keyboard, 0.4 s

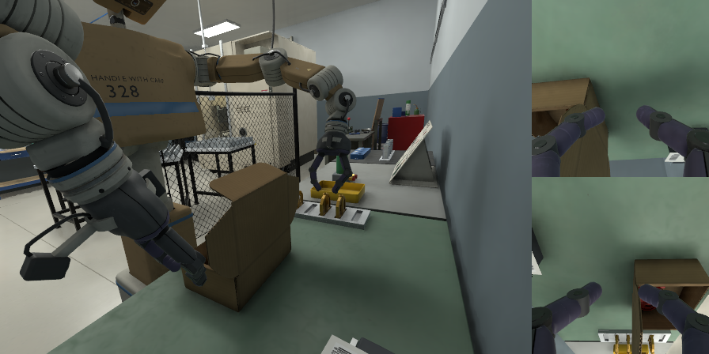R -121 187 267, 24 91 34, -81 0 58, 34, tips 0 -26 146, 0 25 147. L 149 206 615, -25 91 -34, 81 0 -59, 29, tips 0 24 146, 0 -22 146. Base. Camera 377, -2 26 97, 100 8 0

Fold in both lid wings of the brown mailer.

R> a10 r2 w3 L> a10 r4 w3 B -55 -25 3.6
